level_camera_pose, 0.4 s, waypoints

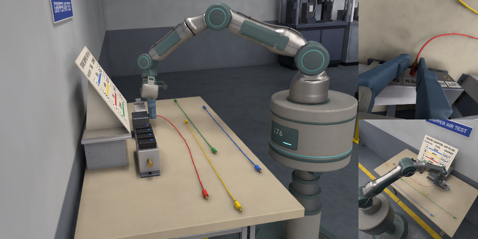R -146 502 1478, 4 98 -21, 19 -21 -96, 20. Base. Camera 554, -1 33 94, 100 4 0
R464626620504598479519479404020 B500500500

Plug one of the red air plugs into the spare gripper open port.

R464624620504598479519479404020
